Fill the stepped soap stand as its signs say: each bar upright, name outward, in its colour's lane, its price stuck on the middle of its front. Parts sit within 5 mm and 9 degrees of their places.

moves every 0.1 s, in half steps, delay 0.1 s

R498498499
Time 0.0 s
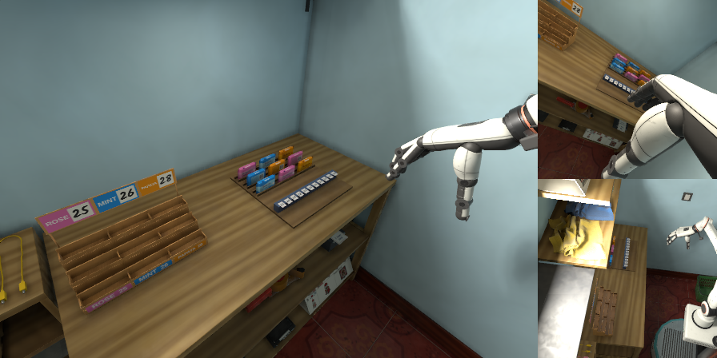C537 R592587359500600500445500583136t521485675i530648677m506649678r482650673l460647646e554524250

hold
Ri501500500m501500500r500485502l500497502
R499500497i503500500m502500500r501441491l502469509
Ri503500500m503500500r502417458l509424494
Rr503431425l510415454
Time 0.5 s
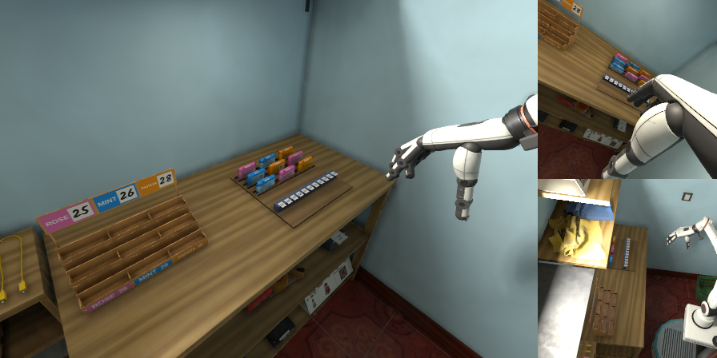C537 R592587359500600500445500583136t521485675i533648677m508649678r483587660l464607655e554524250

Rr502470436l506447436
Rl501486452
Rr501500492l500500482
Rr501500497l501500495
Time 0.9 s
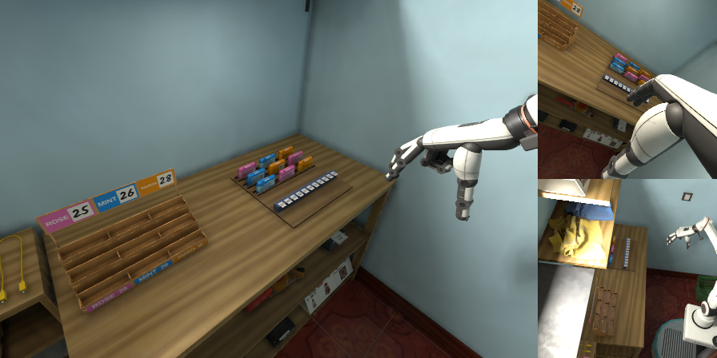C537 R592587359500600500445500583136t521484675i533648677m509649678r486557596l469554589e554524250

R498494499l501500497
R498482499e500484500
R499468497l501501498e500466500
R501454498e500456500
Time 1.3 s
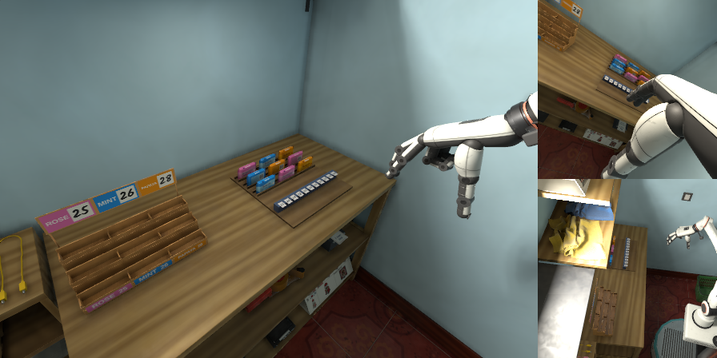C537 R592584359499600500445500583136t521484675i533648677m509649678r486557594l470554587e554520250

R501446498l500501499e500456500
R498448499l500501499e500458500
R498454499l500501499e500458500
R498458499e500458500
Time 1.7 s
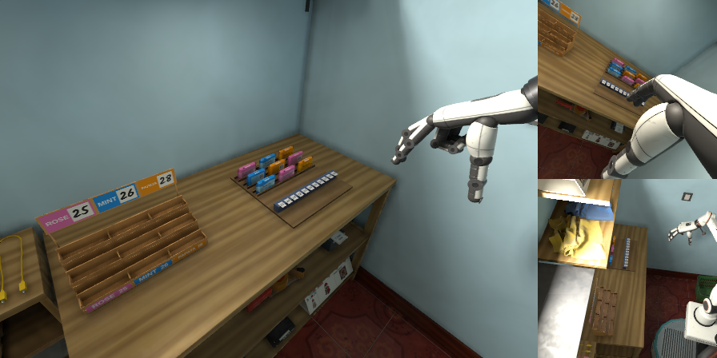C537 R592573359500600500445500583136t521484675i533648677m509649678r486557594l470555585e554511250

R498456499e500458500
R499456497e500458500
R499460497e500458500
R499466497e500458500
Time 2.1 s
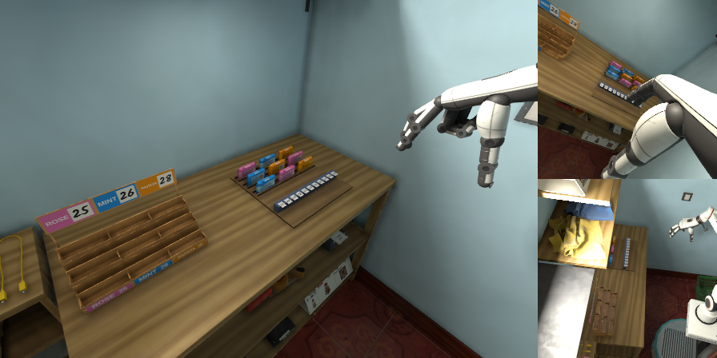C537 R592564359499600500445500583136t521484675i533648677m509649678r486557594l470555585e554502250

R498480499e500468500
hold
hold
hold
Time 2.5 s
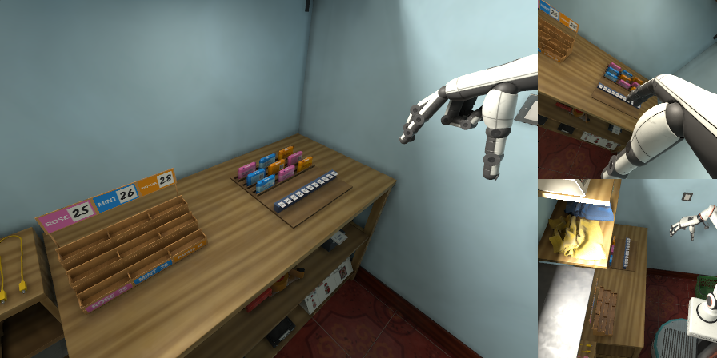C537 R592562359499600500445500583136t521484675i533648677m509649678r486557594l470555585e554498250

hold
hold
R480504507t500505501i501492501m500494500
R458512516500498500500t500511501i501486501m500489500
R427524528499496497500t500511501i500487500m500488500
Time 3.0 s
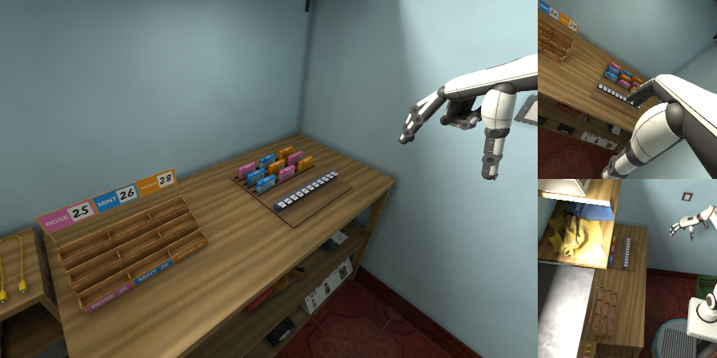C537 R590562360499600500445500583135t521488676i534642678m509645678r486557594l470555585e553498250

R403530536t500512500i500489500m500488500
R386534536501496498500t500512500i500488500m500488500
R378534533t500512500i500488500m500488500
R377534526503496499500t500513500i500488500m500488500
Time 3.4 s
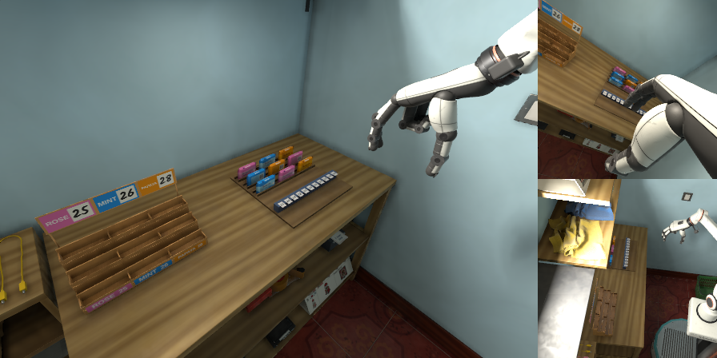C537 R569570367501600498442502582102t521504677i534625678m509629678r486557594l470555585e548497250

R375534519t500512500i500488500m500488500
R374534512504496501500t500511500i500488500m500488500
R374534505506496502500t500510500i500488500m500488500
R375532497506496502500t500510500i500488500m500488500
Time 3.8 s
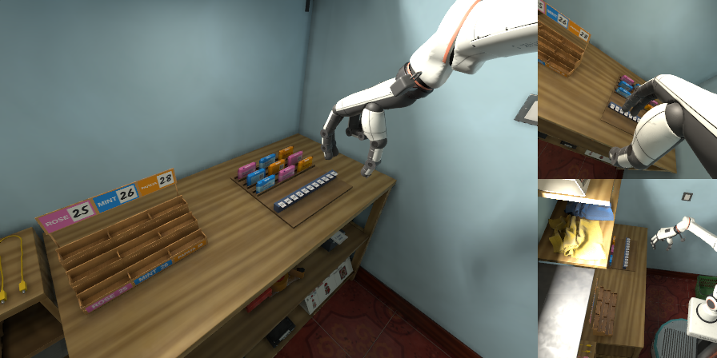C537 R538579372502600499440502580068t521520677i534608678m509611678r486557594l470555585e544496248

R373530490t500509500i500488500m500488500
R375530485505496504500t500509500i500495500m500488500
R376530478507496505500t500510500i500495500m500495500
R377530470506496507500t500510500i500497500m500495500
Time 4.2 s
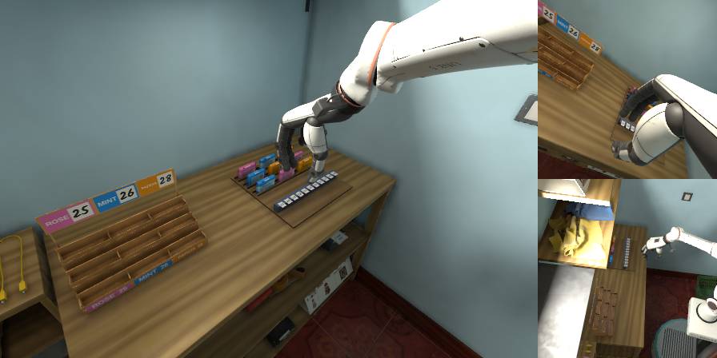C537 R515585370502600501438500579046t521530677i534598678m509598678r486557594l470555585e540496245

R378528462506496507500t500504499i500495499m500496499r500500499l500500499
R382528457506496507500t499500500i500499500m500498500r499500500
R386526452506496507500t500501500i500499500m500499500
R397524450505496508500t501511498i499496499m500496499r500501497l501500498
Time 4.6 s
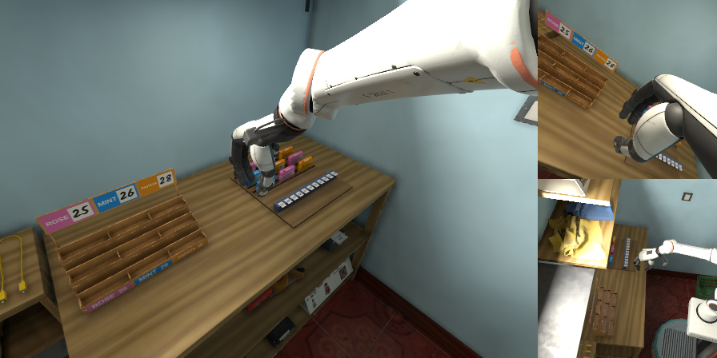C537 R488592362499600505436496577037t521536676i534594678m509595678r486557594l470555584e538495241

R412520451505496508500t500501500i500501500m501500500r500501500l501500500
R438514461503498508500t500499500i500502500m500501500r500500501
R459508472502498505500t499496501
R480502486
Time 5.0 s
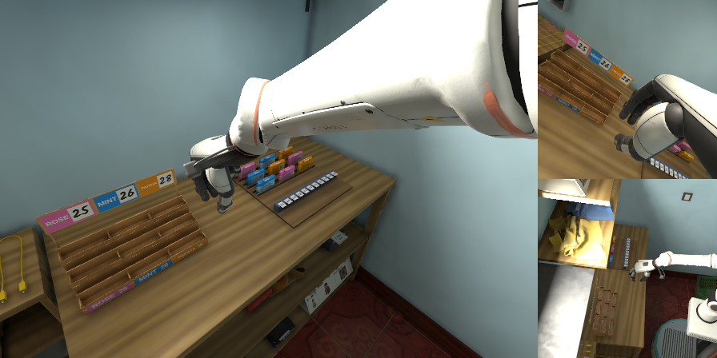C537 R471596353495600508435491575034t521539676i533594678m509594678r486557594l470555584e538495238

hold
hold
R503498499
hold
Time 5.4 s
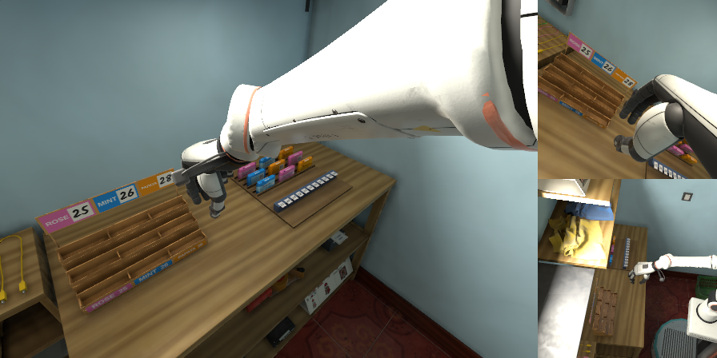C537 R469596352494600508435490575035t521539676i533595678m509594678r486557594l470555584e538495238

hold
hold
R503496499
hold
hold
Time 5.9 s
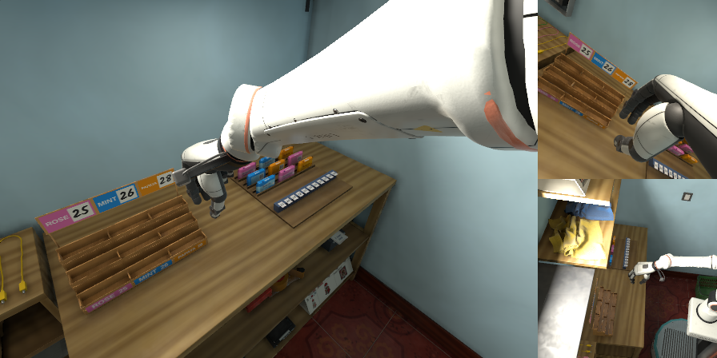C537 R470596352494600508435490575035t521539676i533595678m509594678r486557594l470555584e538495238

R501500498
hold
B501498500
B503492500
B507482501
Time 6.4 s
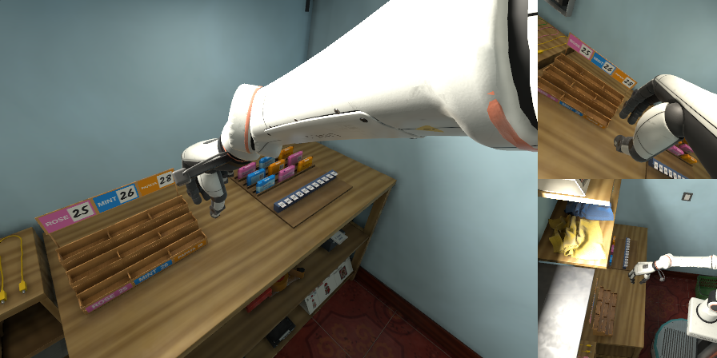C537 R470596353494600508435490575035t521539676i533595678m509594678r486557594l470555584e539495239

B512472502
B515464502
B518457502
B520451502
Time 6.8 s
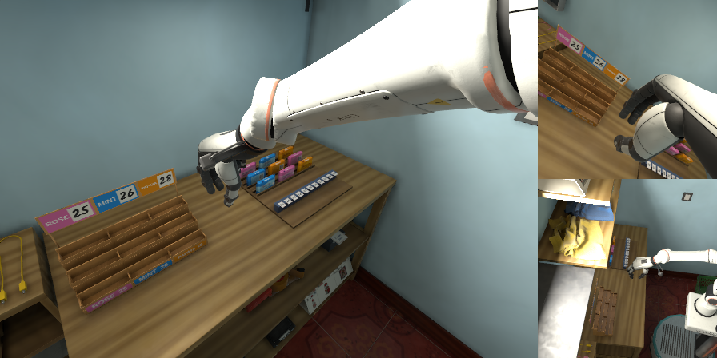C537 R480596368494600508434490575035t521539676i533595678m509594678r486557594l470555584e548495252

B523446503
B525441503
B526439503
B526436503
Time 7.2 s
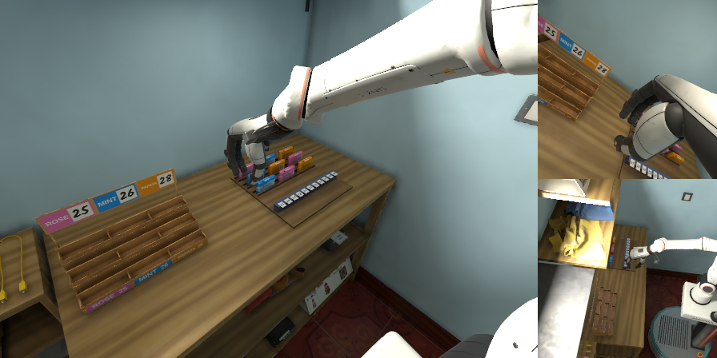C537 R492596388494600508434490574035t521539676i533595678m509594678r486557594l470555584e563495275

B526437503
R503498499 B525439503
B524442503
B523446503
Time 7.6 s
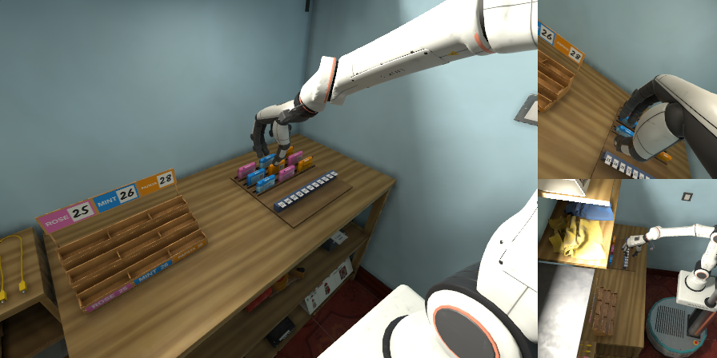C537 R507596412494600508433490573035t521539676i533595678m509594678r486557594l470555584e578495299

B520452502
B518458502
B514465502
B511474501
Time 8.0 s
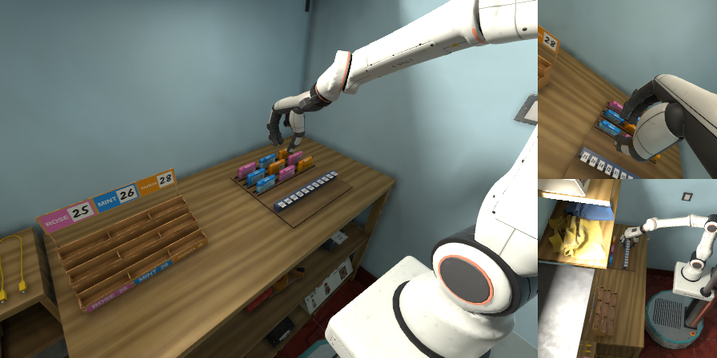C537 R518596430494600507432490573035t521539676i533595678m509594678r486557594l470555584e589495316

B507483501
B503493500
hold
hold
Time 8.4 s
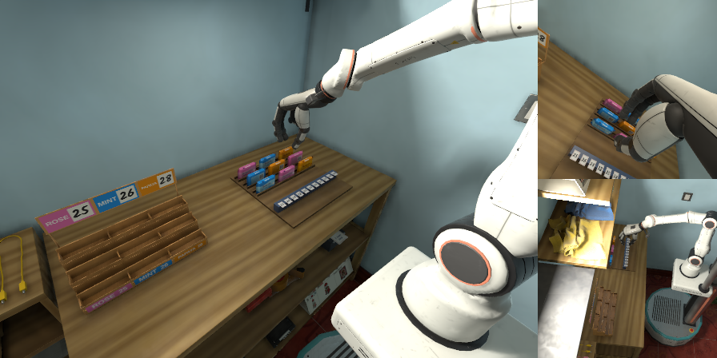C537 R520596432494600507432490573035t521539676i533595678m509594678r486557594l470555584e592495320

hold
hold
R495516507503502497500
R487538516508504492500
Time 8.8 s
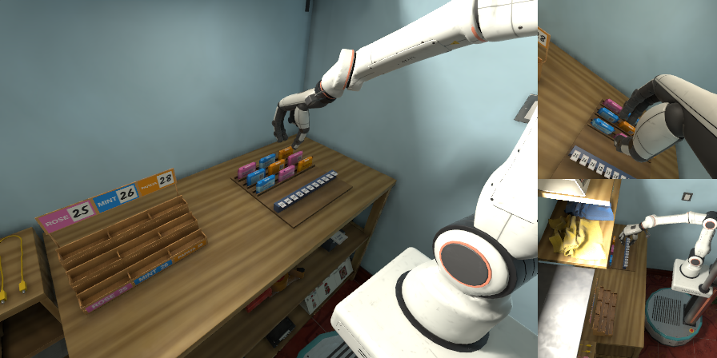C537 R519597433495599509433490573035t521539676i533595678m509594678r486557594l470555584e591495321

R478560526512506492500
R476570531516506494500
R480562526515504495500
R487542516511502500500
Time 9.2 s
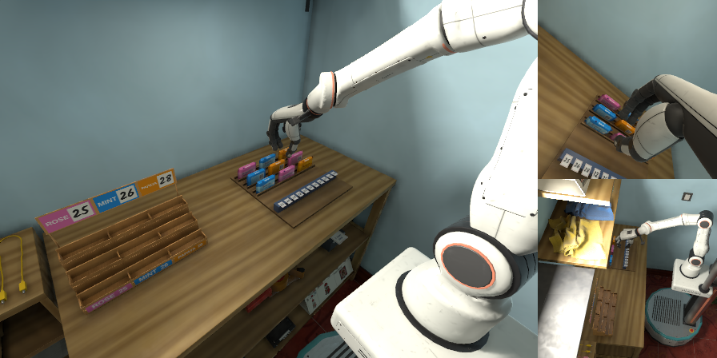C537 R515611439501598517435487575035t521539676i533595678m509594678r486557594l470555584e585497330

R491528511510500502500
R492524510507500503500
R492520508506500502500
hold
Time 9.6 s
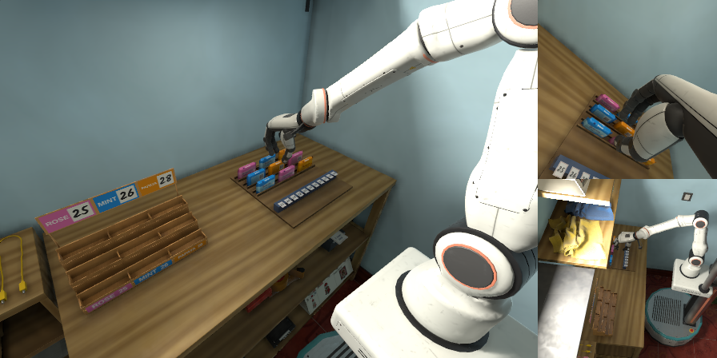C537 R513617442500597522435483574035t521539676i533595678m509594678r486557594l470555584e582498334

R500502500502500501500
hold
hold
R495514507506496496500
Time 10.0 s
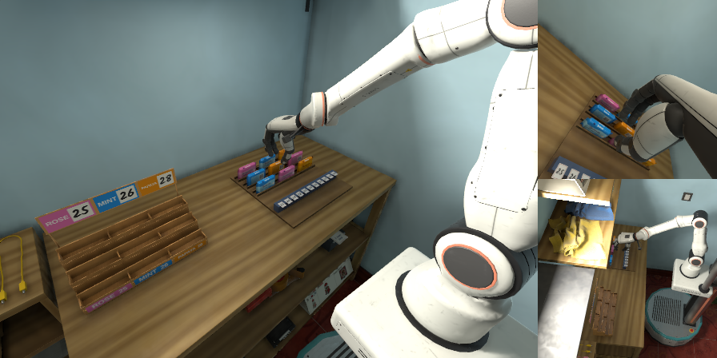C537 R512617442500597523436483574035t521539676i533595678m509594678r486557594l470555584e582498335

R489534515514494493500
R481560525518492492500
R474574530522492494500
R477574529516494504500
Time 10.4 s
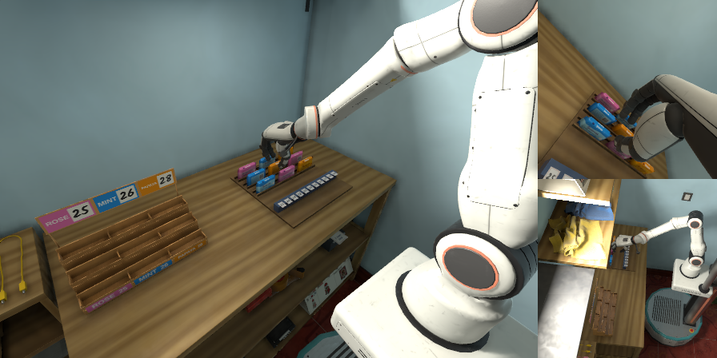C537 R508631449504593536430477568035t521539676i533595678m509595678r486557594l470555584e575502344

R483560525508496516500
R490548524501498524500
R493542521493498527500
R495536517491498527500
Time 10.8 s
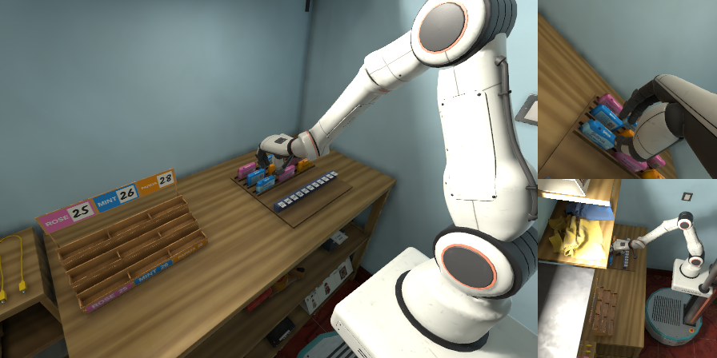C537 R505640454490593535433467567035t521539676i533595678m509595678r486557594l470555584e570509356

R498528514490498524500
R500520511490498518500
R501516509492498514500
hold
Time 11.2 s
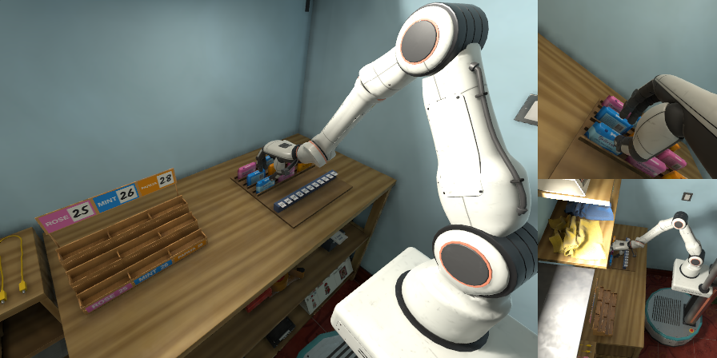C537 R503645456476593529437463568035t521539676i533595678m509595678r486557594l470555584e570514364

hold
hold
R501498498
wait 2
R498520504493500495500
